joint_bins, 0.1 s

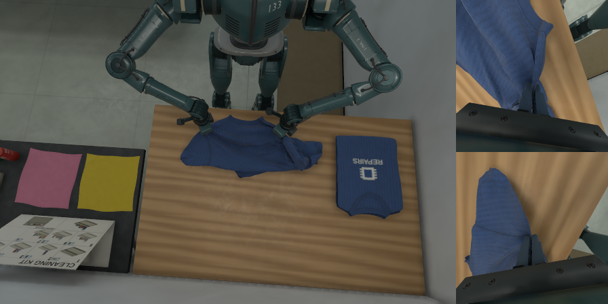R joints 71 44 -106 111 -117 67 -44, 378 -170 862, 5 1 -100, -88 -47 -5, 3. L joints 84 41 -119 112 70 -59 -55, 379 164 879, 3 -3 -100, -74 67 -5, 4. Torso joints 494. Base. Camera 731 -31 2018, -22 -2 -98, -7 100 -1

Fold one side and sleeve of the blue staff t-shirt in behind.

134 135 132 140 127 131 131 0 134 136 132 138 127 126 133 0 128 128 128 128
